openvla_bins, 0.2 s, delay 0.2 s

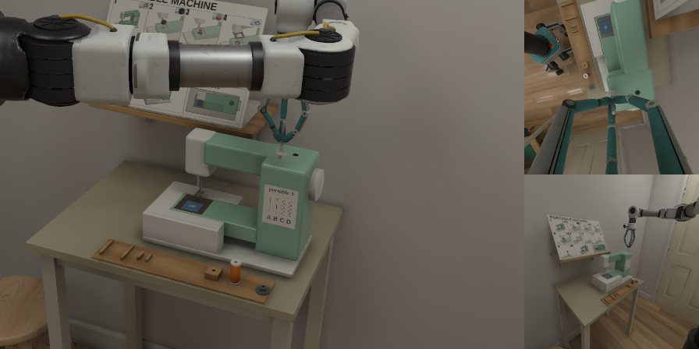R 43 -83 1496, -7 88 47, 88 -16 44, 1, tips 0 -6 199, 7 4 199, -6 4 199. Base. Camera 1757, 6 -88 -47

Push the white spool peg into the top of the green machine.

136 126 136 128 128 128 0 128 128 128 128 128 128 128 128 128 128 128 128
